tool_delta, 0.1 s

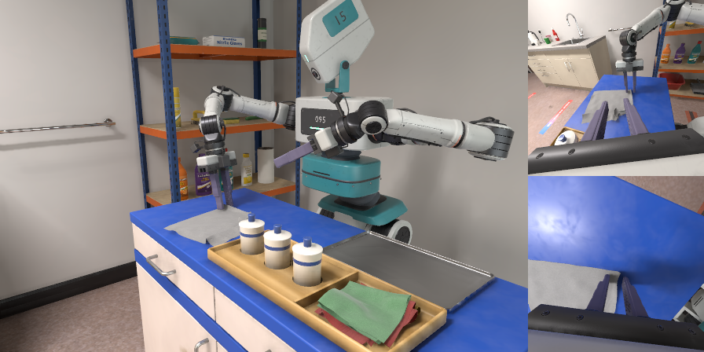R -132 387 1193, 15 98 -12, 66 -1 76, 30. L 49 204 999, -77 47 44, 50 0 87, 36. Base. Camera 404, 0 24 97, 100 1 0

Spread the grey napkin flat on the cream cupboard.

R500500506 L500500500 B500500500
